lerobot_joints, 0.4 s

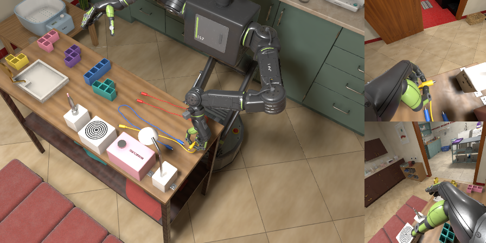R joints 145 65 -107 131 -116 97 -35, 455 -303 426, 78 21 -59, 29 -96 4, 96, tips 15 -12 123, 21 106 124, 4 106 125, -13 107 122, -28 104 102. L joints 94 35 -107 109 -118 93 0, 507 177 79, 44 -22 -87, 2 -97 26, 2, tips 17 -34 106, 18 -58 108, 6 -45 64, -10 -43 57, -22 -42 52. Torso joints 380. Base. Camera 1119 494 1277, -48 -29 -83, -55 83 3
{"right_j1.pos": 145.2, "right_j2.pos": 65.4, "right_j3.pos": -107.2, "right_j4.pos": 130.5, "right_j5.pos": -115.5, "right_j6.pos": 97.2, "right_j7.pos": -34.7, "right_grip.pos": 100, "right_thumb_x.pos": 14.9, "right_thumb_y.pos": -12.0, "right_thumb_z.pos": 123.1, "right_index_x.pos": 21.1, "right_index_y.pos": 105.6, "right_index_z.pos": 124.2, "right_middle_x.pos": 3.9, "right_middle_y.pos": 106.3, "right_middle_z.pos": 125.3, "right_ring_x.pos": -12.6, "right_ring_y.pos": 106.7, "right_ring_z.pos": 121.6, "right_little_x.pos": -28.2, "right_little_y.pos": 104.3, "right_little_z.pos": 102.2, "left_j1.pos": 93.5, "left_j2.pos": 34.6, "left_j3.pos": -107.3, "left_j4.pos": 108.9, "left_j5.pos": -118.4, "left_j6.pos": 93.4, "left_j7.pos": 0.1, "left_grip.pos": 2, "left_thumb_x.pos": 17.5, "left_thumb_y.pos": -34.1, "left_thumb_z.pos": 106.0, "left_index_x.pos": 18.5, "left_index_y.pos": -57.6, "left_index_z.pos": 108.0, "left_middle_x.pos": 6.4, "left_middle_y.pos": -44.7, "left_middle_z.pos": 63.9, "left_ring_x.pos": -10.0, "left_ring_y.pos": -43.1, "left_ring_z.pos": 57.0, "left_little_x.pos": -21.5, "left_little_y.pos": -41.7, "left_little_z.pos": 51.5, "t1.pos": 380.2, "forward.pos": 0.0, "left.pos": 0.0, "turn_left.pos": 0.0}

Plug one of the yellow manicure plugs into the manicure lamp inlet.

{"right_j1.pos": 145.4, "right_j2.pos": 65.5, "right_j3.pos": -107.1, "right_j4.pos": 130.7, "right_j5.pos": -115.4, "right_j6.pos": 97.3, "right_j7.pos": -34.7, "right_grip.pos": 100, "right_thumb_x.pos": 14.9, "right_thumb_y.pos": -12.0, "right_thumb_z.pos": 123.1, "right_index_x.pos": 21.1, "right_index_y.pos": 105.6, "right_index_z.pos": 124.3, "right_middle_x.pos": 3.9, "right_middle_y.pos": 106.3, "right_middle_z.pos": 125.3, "right_ring_x.pos": -12.6, "right_ring_y.pos": 106.7, "right_ring_z.pos": 121.6, "right_little_x.pos": -28.2, "right_little_y.pos": 104.3, "right_little_z.pos": 102.2, "left_j1.pos": 91.2, "left_j2.pos": 27.9, "left_j3.pos": -106.9, "left_j4.pos": 97.8, "left_j5.pos": -118.9, "left_j6.pos": 90.6, "left_j7.pos": -3.1, "left_grip.pos": 1, "left_thumb_x.pos": 18.5, "left_thumb_y.pos": -42.7, "left_thumb_z.pos": 102.1, "left_index_x.pos": 19.5, "left_index_y.pos": -50.1, "left_index_z.pos": 104.1, "left_middle_x.pos": 6.4, "left_middle_y.pos": -44.5, "left_middle_z.pos": 63.3, "left_ring_x.pos": -10.0, "left_ring_y.pos": -43.1, "left_ring_z.pos": 56.0, "left_little_x.pos": -21.5, "left_little_y.pos": -41.7, "left_little_z.pos": 50.5, "t1.pos": 380.3, "forward.pos": 0.1, "left.pos": -0.1, "turn_left.pos": 0.0}
